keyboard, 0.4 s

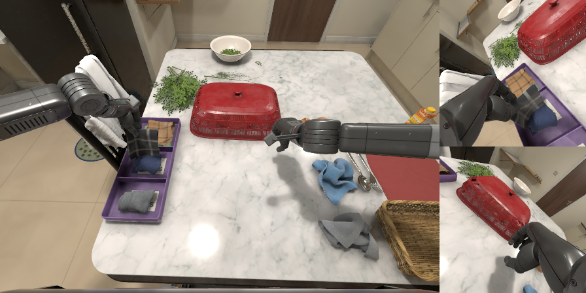R 190 503 388, -1 99 11, -10 -11 99, 26, tips 15 27 124, 21 67 125, 4 68 125, -13 68 122, -28 70 110. L -275 482 422, 2 99 -14, -11 -13 -99, 0, tips 16 -38 124, 20 -52 126, 5 -52 126, -13 -47 122, -28 -49 109. Base. Head 0 52. Camera 640, 0 80 60, 100 0 0

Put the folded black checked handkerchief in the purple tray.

R> x1 L> d1 f24 w21 k3 j1
